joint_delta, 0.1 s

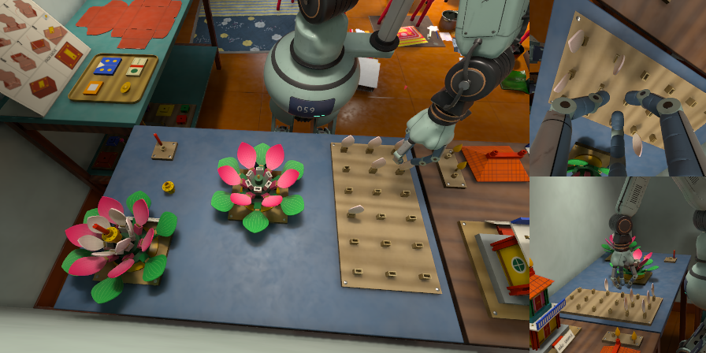R joints -36 22 126 -9 27 45, 293 232 120, -1 0 -100, 100 -1 -1, 25, tips 0 -21 147, 17 10 146, -18 10 146. Torso joints 280. Base. Camera 687 -99 652, -50 -5 -86, -7 100 -1

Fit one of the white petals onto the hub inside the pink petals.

R460531486475483557499t500500500i500500500m500500500 B500500500
